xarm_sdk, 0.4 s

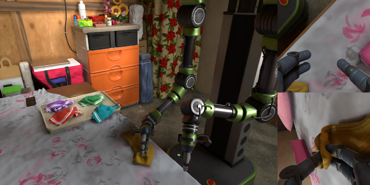R 506 -49 512, 60 65 -47, -32 -34 -88, 0, tips 0 -3 145, 12 10 145, -12 10 146. L 430 170 592, 0 0 -100, 74 67 0, 45, tips 0 32 146, 12 -30 146, -12 -30 147. Base. Camera 919 585 1192, -48 -77 -41, -85 53 0
right.set_servo_cartesian([506.2, -48.9, 512.0, -117.8, -0.2, -42.8])
right.set_gripper_position(0)
right.move_thumb(0.0, -3.0, 145.1)
right.move_index(11.5, 10.2, 145.4)
right.move_middle(-11.5, 10.1, 146.4)
left.set_servo_cartesian([429.9, 169.7, 592.1, -179.9, 0.0, 132.3])
left.set_gripper_position(300)
left.move_thumb(0.0, 31.7, 145.6)
left.move_index(11.5, -29.8, 146.3)
left.move_middle(-11.5, -30.2, 146.5)
base.move(0.0, 0.0, 0.0)

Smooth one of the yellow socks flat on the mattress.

right.set_servo_cartesian([503.0, -53.2, 509.9, -118.2, 0.2, -42.8])
right.move_thumb(0.0, 20.0, 130.1)
right.move_index(11.5, -5.8, 137.4)
right.move_middle(-11.5, -9.9, 136.4)
left.set_servo_cartesian([430.0, 169.9, 592.0, -179.9, 0.0, 132.3])
left.set_gripper_position(304)
left.move_thumb(0.0, 31.8, 145.5)
left.move_index(11.5, -29.9, 146.2)
left.move_middle(-11.5, -31.1, 145.9)
base.move(0.1, 0.0, 0.0)
